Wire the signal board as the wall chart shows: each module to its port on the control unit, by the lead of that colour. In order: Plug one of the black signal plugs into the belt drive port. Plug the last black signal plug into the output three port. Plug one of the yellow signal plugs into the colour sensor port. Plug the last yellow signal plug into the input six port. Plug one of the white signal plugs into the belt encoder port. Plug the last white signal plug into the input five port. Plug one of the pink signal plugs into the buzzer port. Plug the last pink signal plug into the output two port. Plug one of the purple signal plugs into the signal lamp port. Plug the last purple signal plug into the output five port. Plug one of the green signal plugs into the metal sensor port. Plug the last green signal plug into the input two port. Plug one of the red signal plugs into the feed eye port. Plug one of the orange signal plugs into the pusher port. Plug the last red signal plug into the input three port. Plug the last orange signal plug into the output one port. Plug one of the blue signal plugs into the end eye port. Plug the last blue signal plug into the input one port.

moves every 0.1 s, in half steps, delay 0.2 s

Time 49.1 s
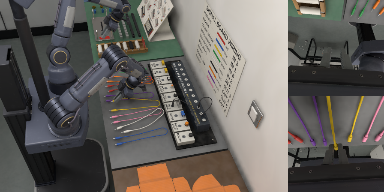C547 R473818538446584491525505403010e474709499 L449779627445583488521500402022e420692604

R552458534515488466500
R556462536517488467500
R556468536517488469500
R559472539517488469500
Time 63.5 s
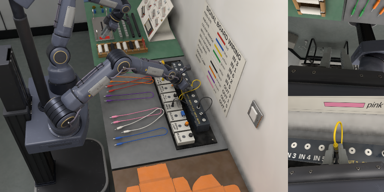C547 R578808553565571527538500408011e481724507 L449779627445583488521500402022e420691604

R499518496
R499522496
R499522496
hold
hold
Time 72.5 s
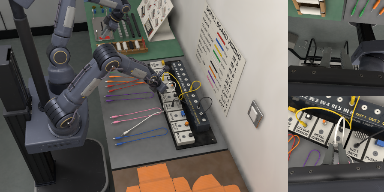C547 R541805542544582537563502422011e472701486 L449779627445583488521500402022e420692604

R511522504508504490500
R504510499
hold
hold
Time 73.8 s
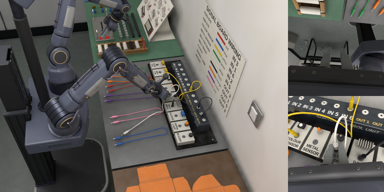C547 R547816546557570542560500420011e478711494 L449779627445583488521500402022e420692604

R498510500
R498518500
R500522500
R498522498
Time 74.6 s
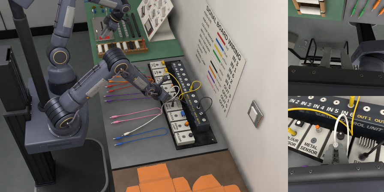C547 R548819546558570543560500420011e480713495 L449779627445583488521500402022e420692604

R498496498
hold
hold
hold
R498496498500500500515
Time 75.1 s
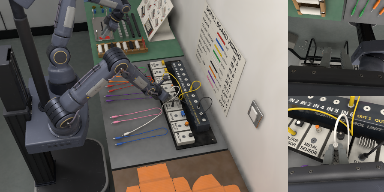C547 R548819546557571542560500420011e479712494 L449779627445583488521500402022e420692604

R498496498500500500511
hold
hold
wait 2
R493494494497500503500
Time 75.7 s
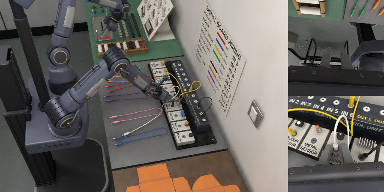C547 R548818546557571542560500420026e479712494 L449779627445583488521500402022e420692604

R486486489494502511500
R476474480490502518500
R465466470484502525500
R459460463481502531500
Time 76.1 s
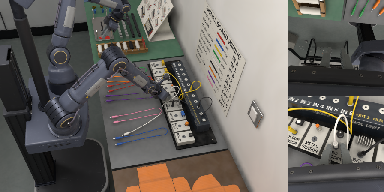C547 R546817545553575540559501419022e478710494 L449779627445583488521500402022e420692604

R457464460478504534500
R458470456479504532500
R457474454479502532500
R457478452479502532500
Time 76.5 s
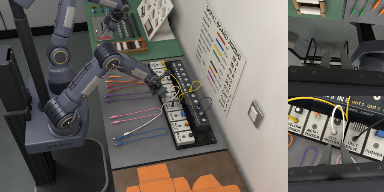C547 R537809537535590527557502418022e472702489 L449779627445583488521500402022e420692604

R456482448478504534500
R456488446478504534500
R458492446480502535500
R460496447481502533500
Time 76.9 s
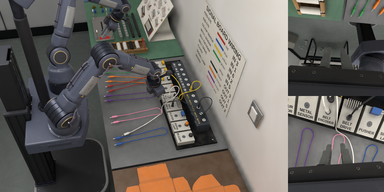C547 R528805527513598512554503416022e469699486 L449779627445583488521500402022e420692604

R460500447479504532500
R460506446479504532500
R458508446478502534500
R460510447479502532500
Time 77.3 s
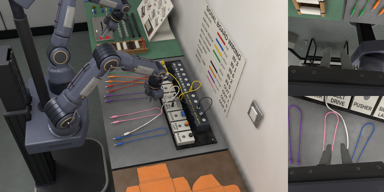C547 R520804516489599497552503414022e471700485 L449779627445583488521500402022e420692604

R462514447479504532500
R462518449481504533500
R463520453481502533500
R461524453479502532500
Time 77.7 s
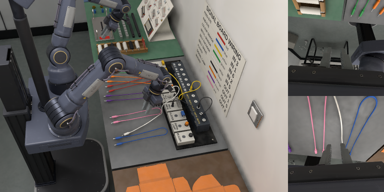C547 R512807505465592482549502413022e476705486 L449779627445583488521500402022e420692604

R461530455479502532500e532550523
R467528464482502529500
R474522476487502522500
R483514484491502512500
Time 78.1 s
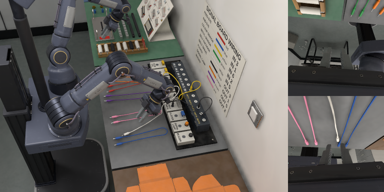C547 R504813495444578470547500412022e482713490 L449779627445583488521500402022e420692604

hold
R497500497500500502500
hold
hold
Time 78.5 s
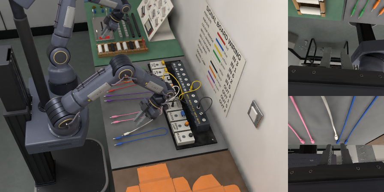C547 R501816493438571467546499411022e485719492 L449779627445583488521500402022e420692604

hold
R498498500500500500497
hold
R497502497
R489514494
R482526490
R476538487
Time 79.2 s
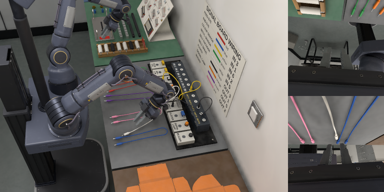C547 R501816493437571467546500411019e485719492 L449779627445583488521500402022e420692604

R472548486500498498500
R478544487
R488532491
R495520495
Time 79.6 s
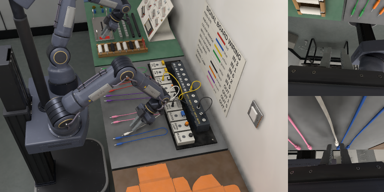C547 R496825490438571466547500412019e487721492 L449779627445583488521500402022e420692604

R497512497
R491504496
R485500493
R482498490
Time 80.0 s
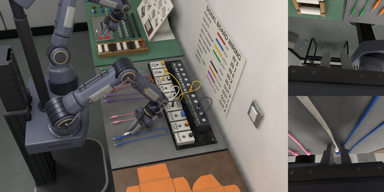C547 R495829490438571466547500412019e488724492 L449779627445583488521500402022e420692604

R478498487
R478498487
R482500490
R487500493
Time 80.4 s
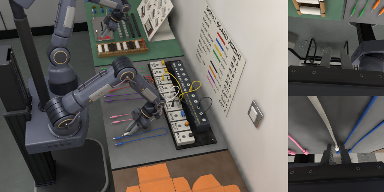C547 R491829488438571467547500412019e487722492 L449779627445583488521500402022e420692604

hold
hold
R498500498500500500481
hold
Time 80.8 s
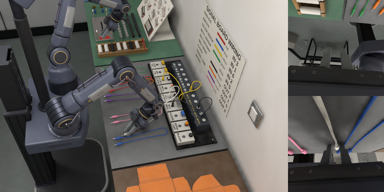C547 R489829487438571467547500412019e487721491 L449779627445583488521500402022e420692604

hold
hold
hold
hold
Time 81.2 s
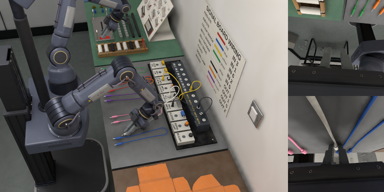C547 R489829487438571467547500412011e487721491 L449779627445583488521500402022e420692604

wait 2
R510480502503500495500
R522460511506500489500
R538440524512498482500
R550432535515498477500
R562430546516498473500
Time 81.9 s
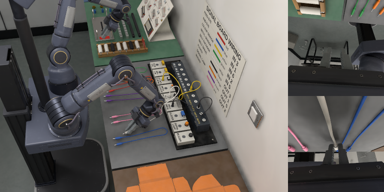C547 R492824488442575469547500412011e483714489 L449779627445583488521500402022e420692604

R568432553516498473500
R573438559516498471500
R573444561518498471500
R572448563518498471500
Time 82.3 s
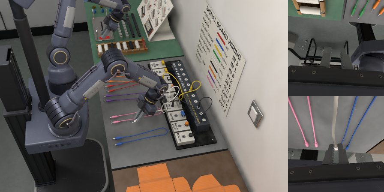C547 R504811498457587477549501413011e477707486 L449779627445583488521500402022e420692604

R572452563516500473500
R576452567518500471500
R578456568519498469500
R576458565519498469500
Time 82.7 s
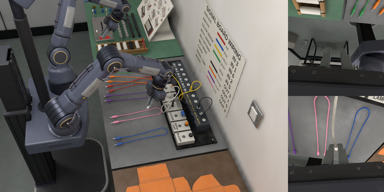C547 R520799511476596488550501413011e474703486 L449779627445583488521500402022e420692604

R577460570519498469500e501510523
R581462572519498467500
R583466573519498467500
R584468575519500467500
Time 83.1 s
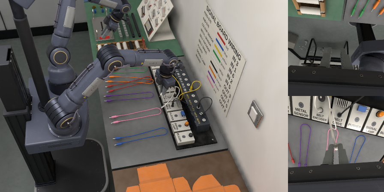C547 R537790526498600501551502414011e474705489 L449779627445583488521500402022e420692604

R584472575519500467500
R580480574519498467500
R581488572520498465500
R579506572520498465500
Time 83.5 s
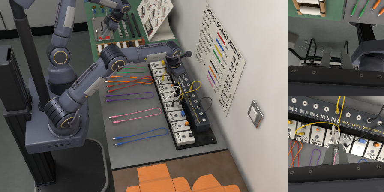C547 R555783543521597515552502415011e477710495 L449779627445583488521500402022e420692604

R573524569519498467500
R554556553519496469500
R532576533519496469500
R510580512516498473500
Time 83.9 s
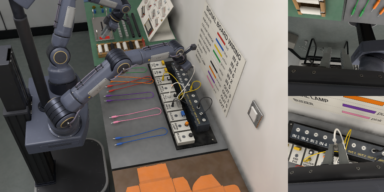C547 R574786561544585529554501416011e482722502 L449779627445583488521500402022e420692604

R496568501512498480500
R493548496509498488500
R495530495
R495512495500500498500
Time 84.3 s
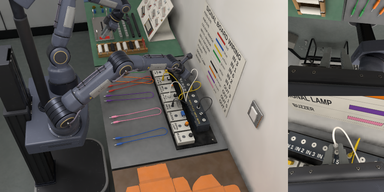C547 R576800564557573538556500417011e483723502 L449779627445583488521500402022e420692604

hold
hold
hold
R500508498
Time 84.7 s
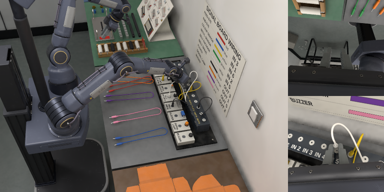C547 R575804564559571540556500417011e483724502 L449779627445583488521500402022e420692604

R500518498
R500520500
R498516500
R497510497
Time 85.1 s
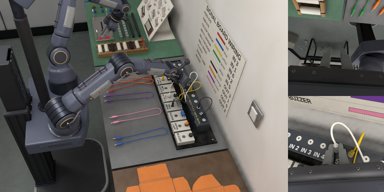C547 R576806564558571539556500417011e484725503 L449779627445583488521500402022e420692604

hold
hold
hold
R498510498
R498518498
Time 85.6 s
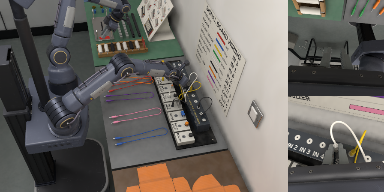C547 R576808564559571540556500417011e485727503 L449779627445583488521500402022e420692604

R498520498
R498522498
hold
hold
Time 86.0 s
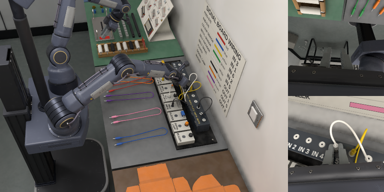C547 R576810564559570540556500417011e485728503 L449779627445583488521500402022e420692604

R498504498500500502500
R498496498
R498494498
hold
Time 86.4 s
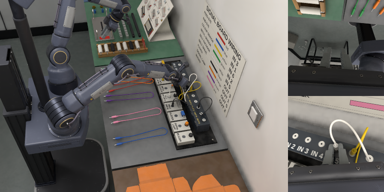C547 R576811564559570540556500417011e485728503 L449779627445583488521500402022e420692604

hold
R498494498500500498514
R498494498500500498511
hold
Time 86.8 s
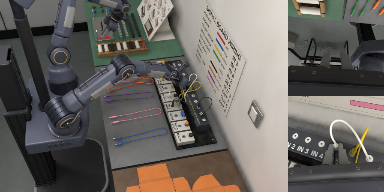C547 R576811564559571540556500417011e485728503 L449779627445583488521500402022e420692604

hold
hold
R497500497
R490494492499502506500
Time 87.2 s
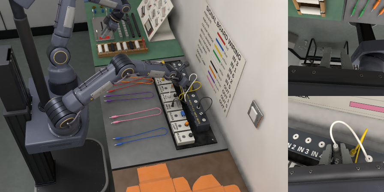C547 R576810564559570540556499417022e485728503 L449779627445583488521500402022e420692604

R477480485495502513500
R461466473491504521500
R444460464488504528500
R432462455485506534500
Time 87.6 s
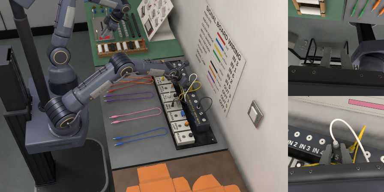C547 R573808562555575537555501417022e484725502 L449779627445583488521500402022e420692604

R425470449482506535500
R422476446482506535500
R423486447484506535500
R421492448484506535500
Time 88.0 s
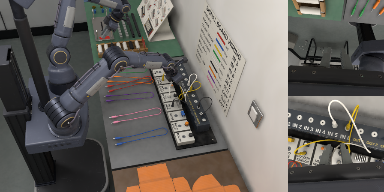C547 R558800552536589526551504414022e478714499 L449779627445583488521500402022e420692604

R419496448482506535500
R417500447482506537500
R418506446484506537500
R421510448484506537500
